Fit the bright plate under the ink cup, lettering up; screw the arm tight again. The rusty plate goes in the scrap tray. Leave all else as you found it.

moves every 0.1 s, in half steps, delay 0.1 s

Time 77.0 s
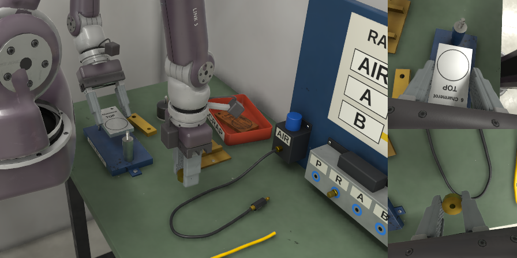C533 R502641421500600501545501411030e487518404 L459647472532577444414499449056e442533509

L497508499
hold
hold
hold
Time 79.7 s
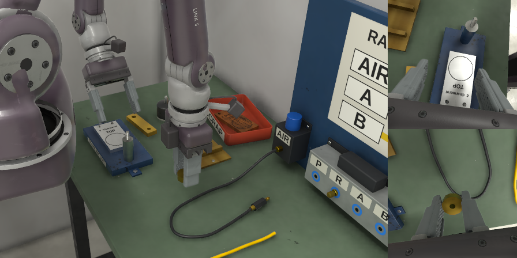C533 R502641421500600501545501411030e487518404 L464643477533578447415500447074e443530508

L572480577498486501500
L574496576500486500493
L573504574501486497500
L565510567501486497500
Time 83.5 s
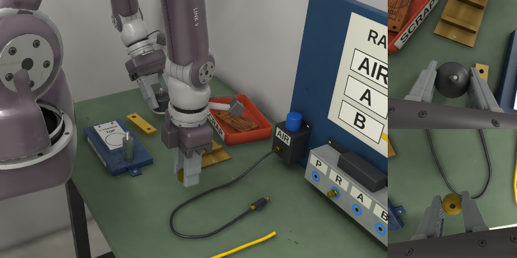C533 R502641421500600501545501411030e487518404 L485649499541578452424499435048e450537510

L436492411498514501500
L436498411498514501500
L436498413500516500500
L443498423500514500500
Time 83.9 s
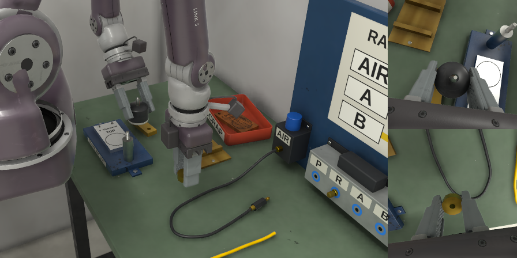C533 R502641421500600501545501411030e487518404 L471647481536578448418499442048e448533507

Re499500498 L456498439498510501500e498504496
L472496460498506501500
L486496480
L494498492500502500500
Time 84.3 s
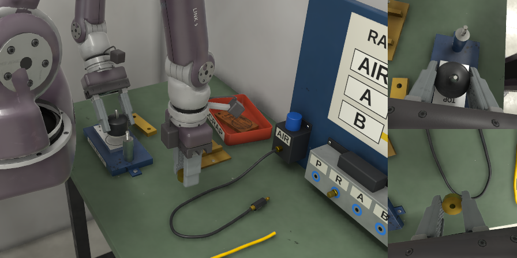C533 R502641421500600501545501411030e487518404 L462647467532577445414499449048e447533505

hold
hold
L499498498
L501500497
L501504497
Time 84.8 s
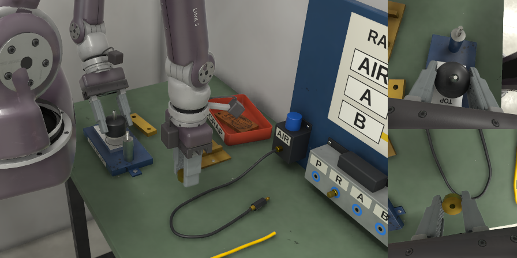C533 R502641421500600501545501411030e487518404 L461647467531577445414499450048e447533505

L500508496
L498512496
L499512498
L499508498
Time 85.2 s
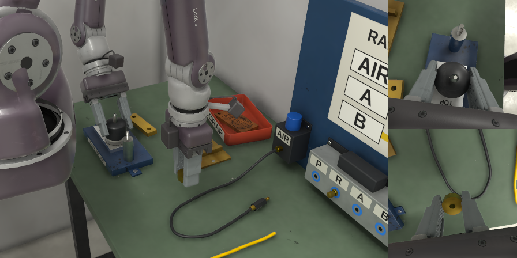C533 R502641421500600501545501411030e487518404 L462649467531577445414499450048e447535505

hold
hold
hold
L499500498500500500520
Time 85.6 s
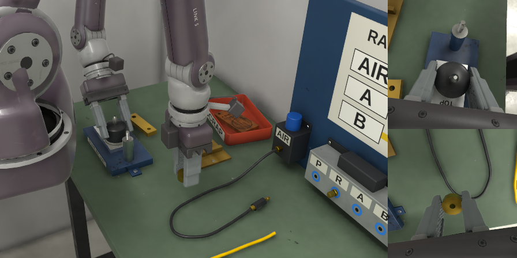C533 R502641421500600501545501411030e487518404 L462650467531577445414499450048e447536506

hold
hold
hold
L499492498
L499482498
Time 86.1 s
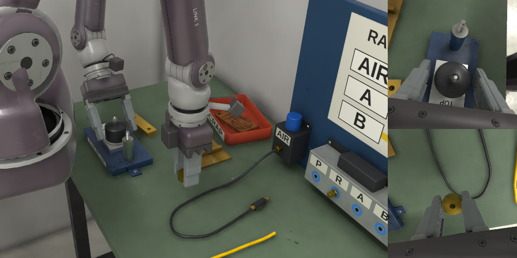C533 R502641421500600501545501411030e487518404 L462651467531577445414499450068e447537506

L499464498
L499444498
L502434504
L507436514500498500500
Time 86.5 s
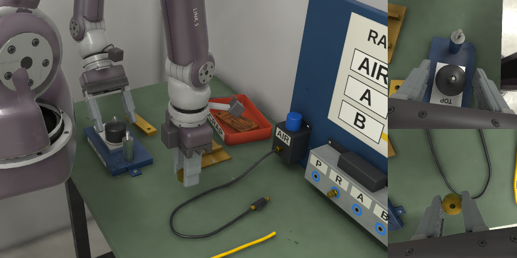C533 R502641421500600501545501411030e487518404 L462642467531578445414499450068e446526504

L517458536497494499500
L528490560497490499500
L535522574497488499478
L538550579499486498500
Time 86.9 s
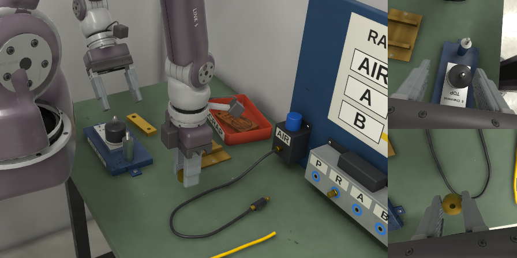C533 R502641421500600501545501411030e487518404 L466636477534577446416499445068e444523506

L534560570499488498500
L525556552500490500500
L515544533502494499500
L507526514
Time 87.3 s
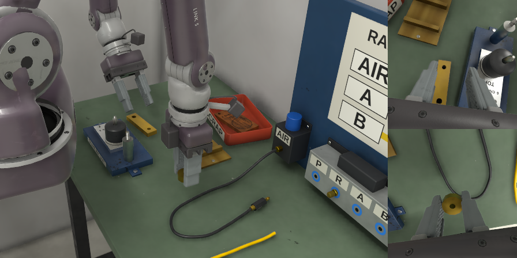C533 R502641421500600501545501411030e487518404 L473648491539576448421498439046e445536512

L502512504502498499500
hold
hold
hold
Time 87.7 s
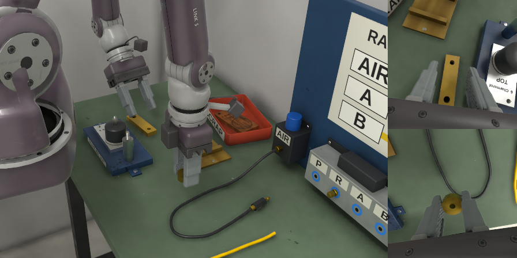C533 R502641421500600501545501411030e487518404 L474651492539576448421499438046e445538512

L498502496
L497510499
L497520499
L499526498
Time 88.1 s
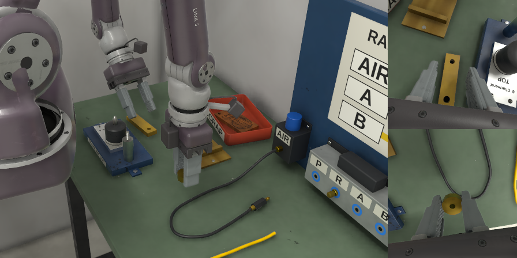C533 R502641421500600501545501411030e487518404 L473653492539576449421499438046e445539512

L499526498
L499522498
L499514498
L498506496
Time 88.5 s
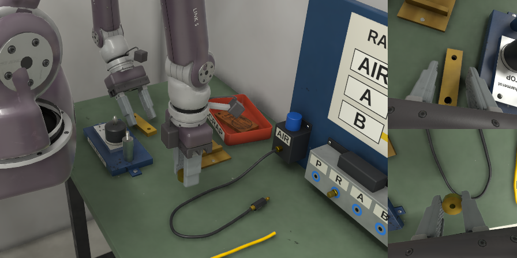C533 R502641421500600501545501411030e487518404 L473658492539576448421499438046e445545513

hold
hold
L499498498500500500460
L499498498500500500460
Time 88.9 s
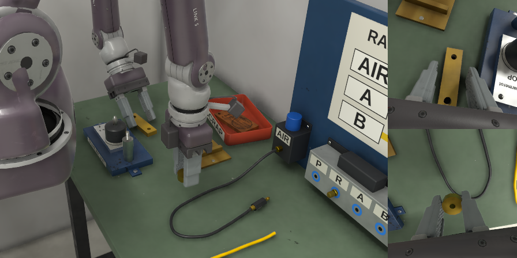C533 R502641421500600501545501411030e487518404 L473659492539576449421499438028e445546513

L499498498500500500472
hold
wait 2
L499488498
L498472496
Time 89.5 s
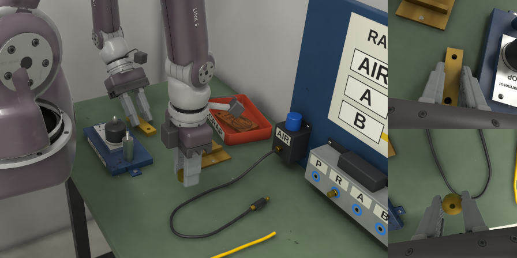C533 R502641421500600501545501411030e487518404 L473659492539576448421499438027e445546513

L496452486
L490434474500504500500
L482422453500508500500
L474420435500512500500
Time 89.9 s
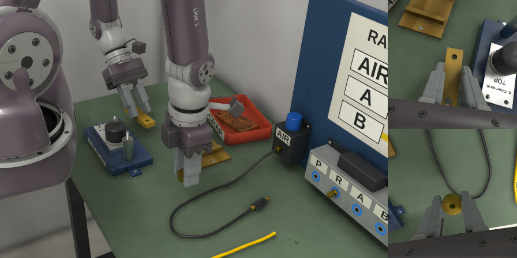C533 R502641421500600501545501411030e487518404 L472650490539576449421499439027e444536511

L470426423500512500500
L469438422497514499500
L472462431497512499500
L478484444498510501500
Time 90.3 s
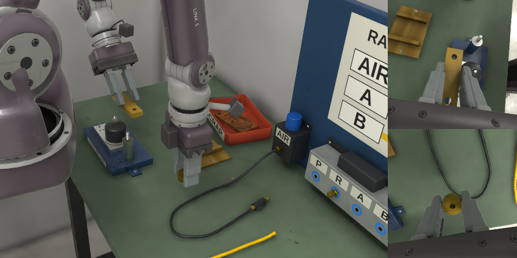C533 R502641421500600501545501411030e487518404 L466634476535577446416500445027e444520504

L485498465498506501500
L494502483
L497502493
L498500496
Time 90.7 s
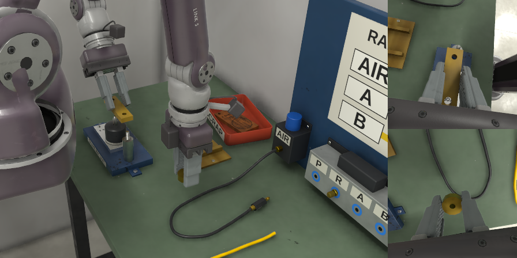C533 R502641421500600501545501411030e487518404 L463633468532576444414499449027e445519502

hold
hold
L502498486
L508498474
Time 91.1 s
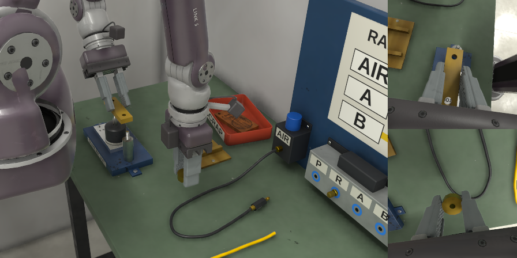C533 R502641421500600501545501411030e487518404 L463633467532576444414499449027e445520502

L510500466
L510504464
L506508475500502500500
Re499500498 L501514488e515518504
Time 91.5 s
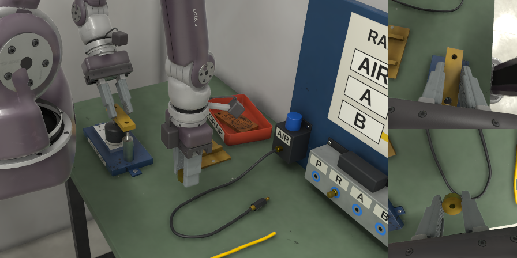C533 R502641421500600501545501411030e487518404 L465634461532576444414499450027e449520498

L498518496
L499520498
L499522498
L499516498
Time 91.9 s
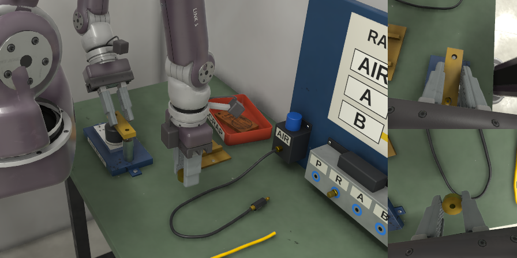C533 R502641421500600501545501411030e487518404 L466639460531576443413499450027e451525499

L499510498
L499506498
hold
hold
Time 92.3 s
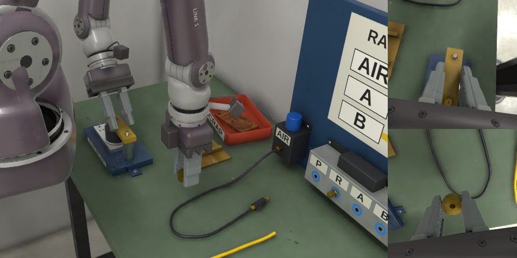C533 R502641421500600501545501411030e487518404 L466641460532576443413499450027e452528499

L499500498502500499519
hold
hold
hold
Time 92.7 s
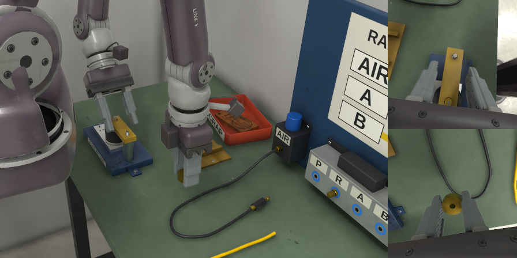C533 R502641421500600501545501411030e487518404 L466641460532576444413500450046e451528499

R499496498500498500500 L499496498
R495492503500496500500 L496490497
R485484511500492500500 L497484499
R467472529500484500500 L494472505
R451464546500474500500 L488464517
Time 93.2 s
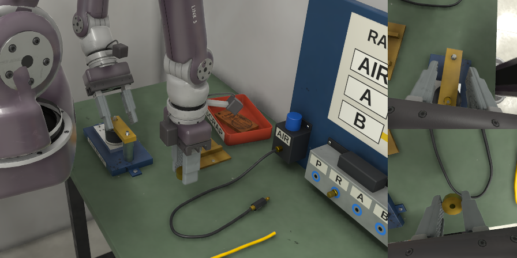C533 R500639423501600501549501413030e483515405 L465639460532576444413500450046e450524499

R440470560500466500500 L475462541501500502500
R432480568500462500500 L459466564
R429490569501462502500 L451474579503500501500
R429494569501462502500 L447480585504500503500
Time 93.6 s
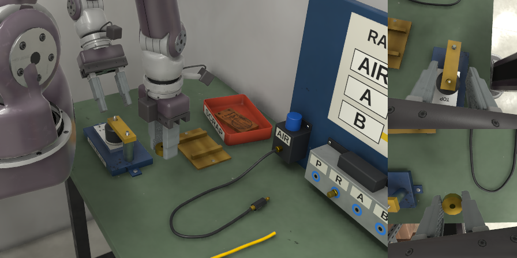C533 R488633437501600500569499428030e472513412 L459631471532577445413500450046e439516505

R433498565501464502500 L455486572
R438498561501464502500 L468490553502500504500
R448498549501470502500 L481494529
R463500533501480502500 L494496510
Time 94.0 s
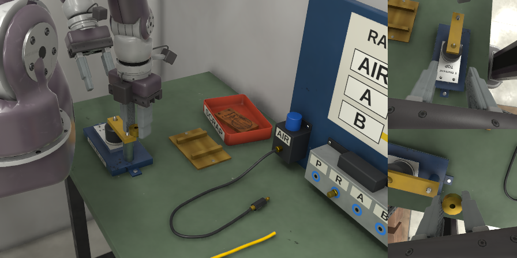C533 R474633451501600500586499448030e464516418 L451629486531578446414499449046e430514510

R480500518503488501500
R492498506
L498498496
R497498499
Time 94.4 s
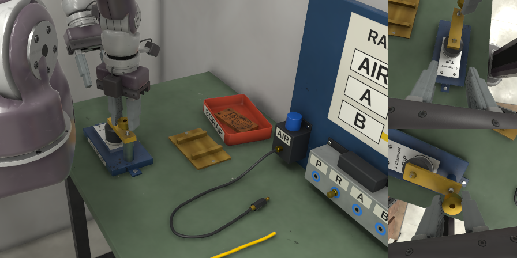C533 R470633455500600501589500455030e462516419 L451629486530578446414499450046e430514510

hold
R499498498
hold
R504500503
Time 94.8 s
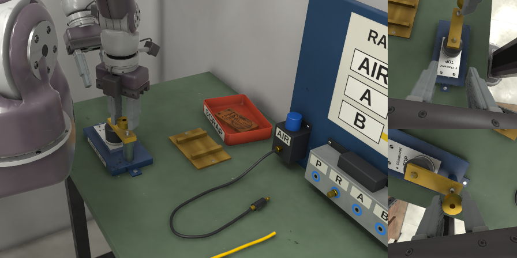C533 R470633455500600501589500455030e462517419 L451629486530578446414499450046e430514510

R505502506
R503508507
R502512504
R500514500
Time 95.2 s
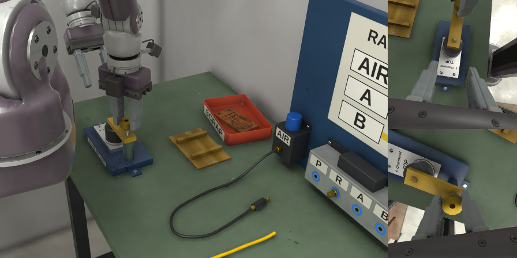C533 R471635457500600501589500455030e463519421 L451629486530578446414499450046e430514510

R501516497
R499512498
R499506498
hold
